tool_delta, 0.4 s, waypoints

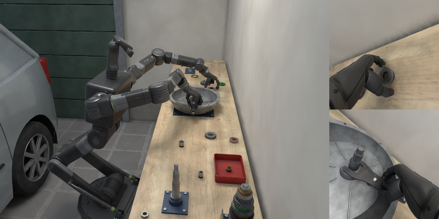R 177 774 1624, 2 100 1, 100 -1 -8, 31, tips 14 24 124, 23 71 125, 5 70 125, -10 43 56, -22 42 51. L 349 825 2018, 0 100 1, -95 0 -32, 81, tips 15 1 124, 23 -94 125, 6 -95 125, -10 -40 66, -22 -39 59. Base. Camera 845, 0 44 90, 100 1 0

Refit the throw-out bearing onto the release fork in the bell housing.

R500499505500500500485t507545478i498474491m500476489r500499500l500500500 L500500500500500500499t500500500i500500500m500500500r500500500l500500500 B500500500
